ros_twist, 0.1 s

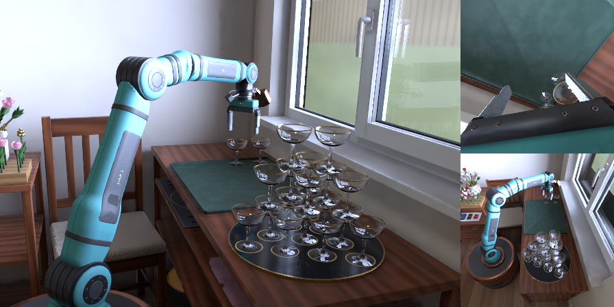R 320 762 945, 1 0 -100, -97 26 -1, 110. Base. Camera 743 -934 1295, -26 93 -25, 96 28 3

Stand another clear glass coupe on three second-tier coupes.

twist: {linear: {x: -0.093, y: 0.197, z: -0.080}, angular: {x: -0.02, y: -0.03, z: 0.16}}
gripper: {position: 0.110}
cmd_vel: {linear: {x: 0.000, y: 0.000}, angular: {z: 0.00}}
